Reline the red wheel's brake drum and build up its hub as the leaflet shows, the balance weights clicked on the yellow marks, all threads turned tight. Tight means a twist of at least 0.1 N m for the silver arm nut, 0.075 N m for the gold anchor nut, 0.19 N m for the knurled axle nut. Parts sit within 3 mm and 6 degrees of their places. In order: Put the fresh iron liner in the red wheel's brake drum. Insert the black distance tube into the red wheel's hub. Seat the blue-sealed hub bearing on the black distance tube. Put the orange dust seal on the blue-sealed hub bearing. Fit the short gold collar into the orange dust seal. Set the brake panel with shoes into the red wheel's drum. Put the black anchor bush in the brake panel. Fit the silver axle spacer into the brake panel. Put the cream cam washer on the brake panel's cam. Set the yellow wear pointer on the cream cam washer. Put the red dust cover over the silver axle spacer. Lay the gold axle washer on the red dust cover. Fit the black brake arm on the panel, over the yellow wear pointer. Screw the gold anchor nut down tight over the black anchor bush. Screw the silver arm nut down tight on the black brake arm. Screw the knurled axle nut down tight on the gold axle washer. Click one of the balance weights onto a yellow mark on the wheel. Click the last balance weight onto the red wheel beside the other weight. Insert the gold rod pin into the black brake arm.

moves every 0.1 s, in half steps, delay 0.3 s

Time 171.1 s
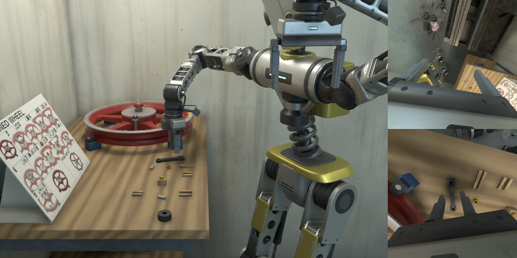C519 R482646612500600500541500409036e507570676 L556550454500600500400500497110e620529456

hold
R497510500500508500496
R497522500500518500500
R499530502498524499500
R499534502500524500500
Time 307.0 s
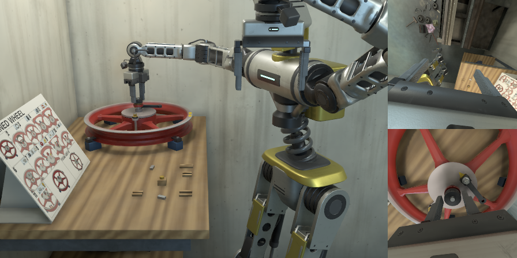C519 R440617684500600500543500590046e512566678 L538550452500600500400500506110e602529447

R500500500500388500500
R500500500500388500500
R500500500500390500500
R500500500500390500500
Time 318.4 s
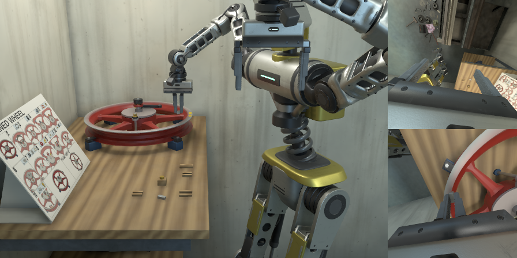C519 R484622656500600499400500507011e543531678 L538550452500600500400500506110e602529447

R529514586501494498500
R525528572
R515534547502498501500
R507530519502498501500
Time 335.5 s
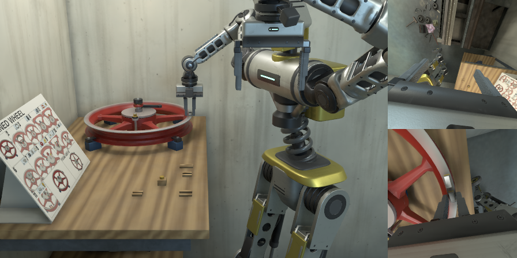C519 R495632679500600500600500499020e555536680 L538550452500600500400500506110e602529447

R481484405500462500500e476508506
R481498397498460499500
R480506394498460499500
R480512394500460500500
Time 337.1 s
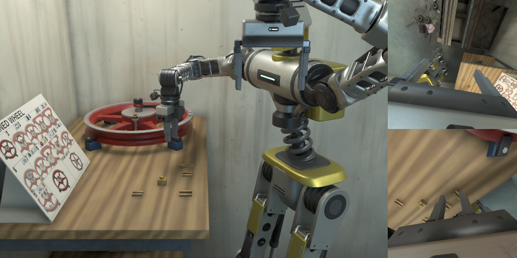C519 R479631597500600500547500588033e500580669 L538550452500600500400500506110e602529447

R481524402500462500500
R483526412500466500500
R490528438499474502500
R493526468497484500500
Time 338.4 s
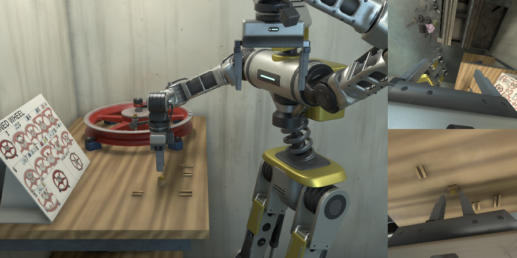C519 R472641562500600500501500600033e483598633 L538550452500600500400500506110e602529447

R503510500
R504522501
R504532501
R503536503
R502528501
R500518500
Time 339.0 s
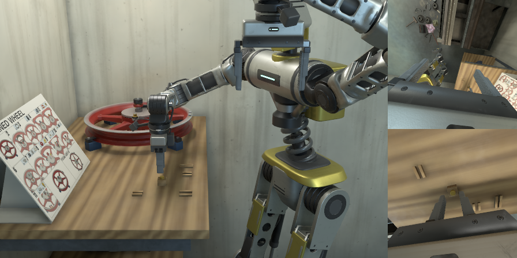C519 R473643563500600500501500600033e483599633 L538550452500600500400500506110e602529447

hold
hold
R500500500500500500467
hold
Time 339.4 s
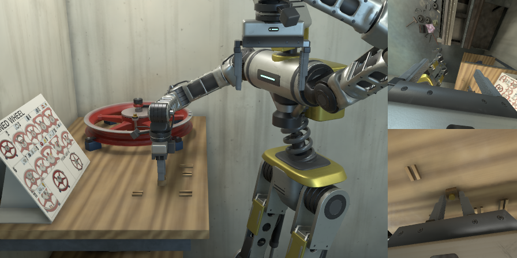C519 R473650563500600500501500600033e485601634 L538550452500600500400500506110e602529447

hold
hold
hold
hold
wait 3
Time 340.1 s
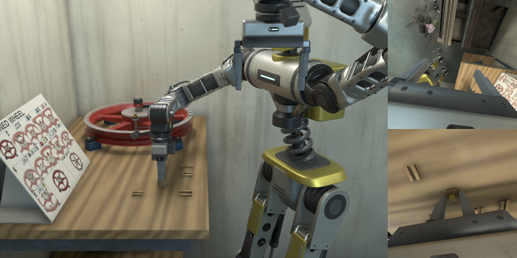C519 R473650563500600500501500600018e485601634 L538550452500600500400500506110e602529447

hold
R500484500
R500466503
R500452513
R498446530
R495446559
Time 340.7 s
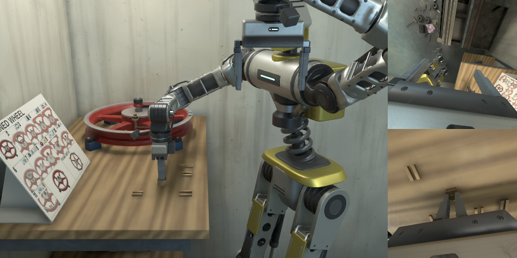C519 R473650563500600500501500600013e484601634 L538550452500600500400500506110e602529447

R492452586501500498500
R491462600
R490470604
R491474606
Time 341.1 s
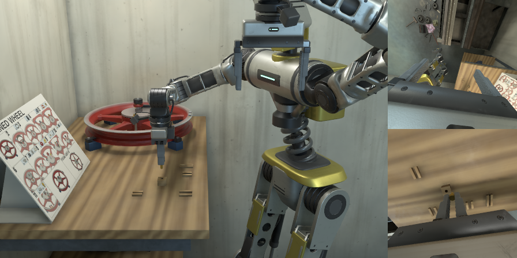C519 R473637570499600500501500600013e484596640 L538550452500600501400500506110e602529447

R490476607
R490478607
R490478607
R490478607
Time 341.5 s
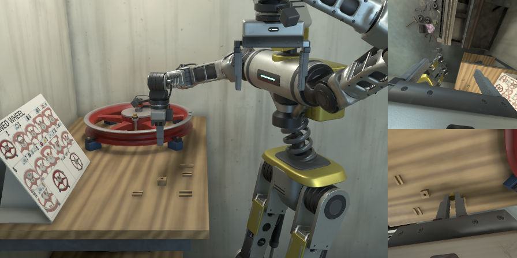C519 R471630593500600500501500600013e493585661 L538550452500600501400500506110e602529447

R490476607
R490476607
R490478607
R490478607e564446518
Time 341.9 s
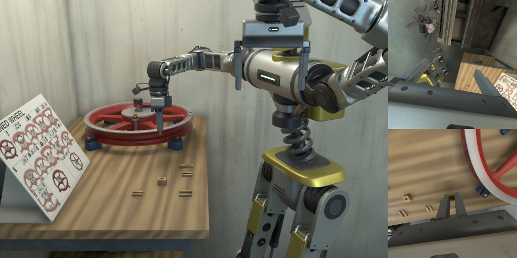C519 R468625616500600500501500600013e509570676 L538550452500600501400500506110e602529447

R491478608e556458511
R490478607e549466508
R490478607e539474504
R490478607
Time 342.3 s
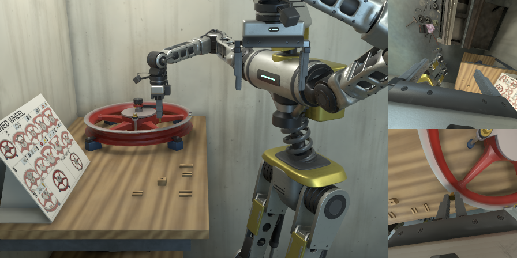C519 R467621637500600500501500600013e524555682 L538550452500600501400500506110e602529447

R490480607
R490482607
R490484607
R492496604
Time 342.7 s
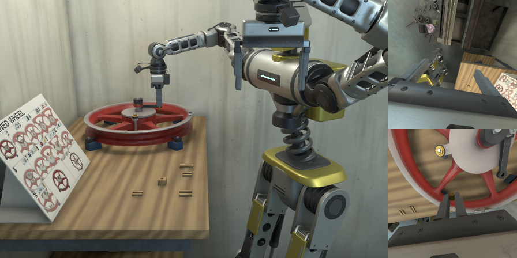C519 R464615664500600500502500600013e533549684 L538550452500600501400500506110e602529447

R492508593
R493522557
R497530521
R499524502
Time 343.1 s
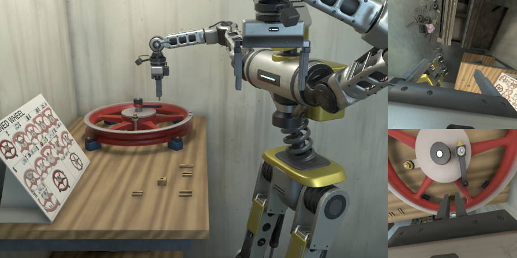C519 R462612688500600499502501600013e534548684 L538550452500600501400500506110e602529447

R500512497
R501506498
R500504500
hold
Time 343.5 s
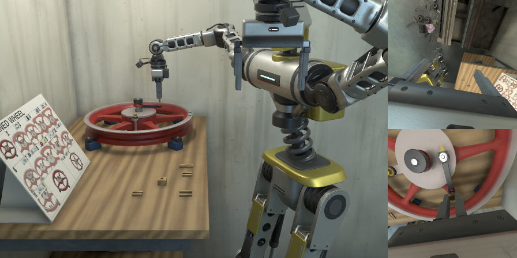C519 R462617695500600500501500600013e532550684 L538550452500600500400500506110e602529447

hold
hold
hold
hold
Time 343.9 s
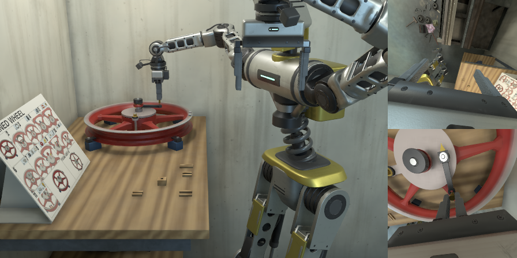C519 R462618695500600500501500600013e532550684 L538550452500600500400500506110e602529447

R500502500
R498504499
R500506497
hold
R500504500
R500506500
R500510500
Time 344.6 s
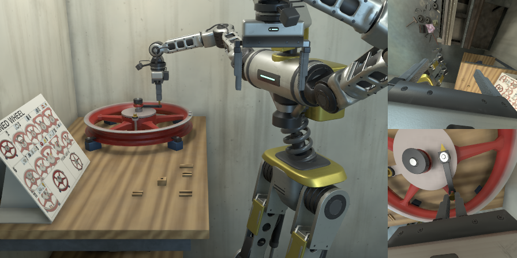C519 R462619695500600500501500600013e531550684 L538550452500600500400500506110e602529447

R500510500
R500510500
R500510500
R500510500
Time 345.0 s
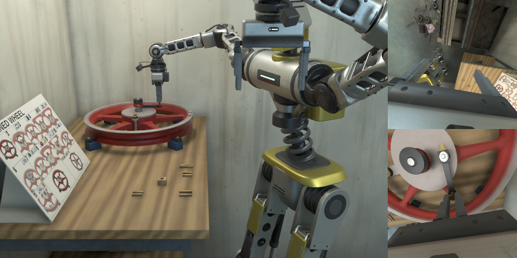C519 R462620695500600500501500600013e531550684 L538550452500600500400500506110e602529447

R500510500
R500510500
R500510500
R500508500
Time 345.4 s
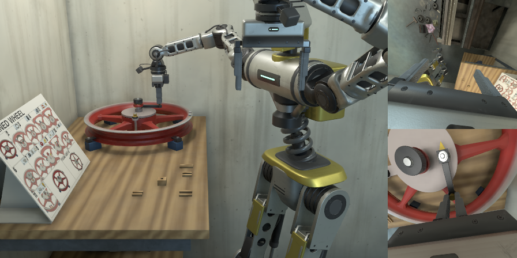C519 R462623695500600500501500600013e531551684 L538550452500600500400500506110e602529447

hold
hold
R500502503
R499500504
R499500504
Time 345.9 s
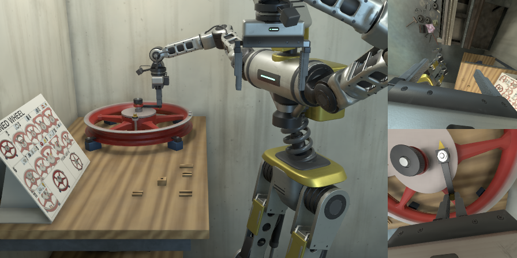C519 R462624695500600500502500600013e530551684 L538550452500600500400500506110e602529447

R500500503500500500510
R500500503
hold
hold
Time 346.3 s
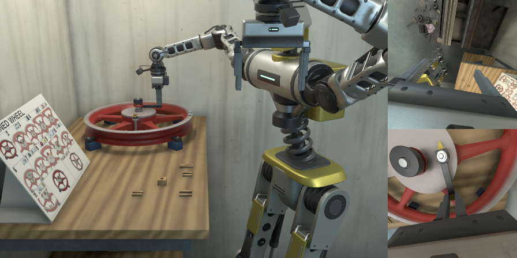C519 R461624695500600500501500600016e530551684 L538550452500600500400500506110e602529447

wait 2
R500482500e506504502
R503458500500500500540
R511432496500500500540
R519416493500500500540
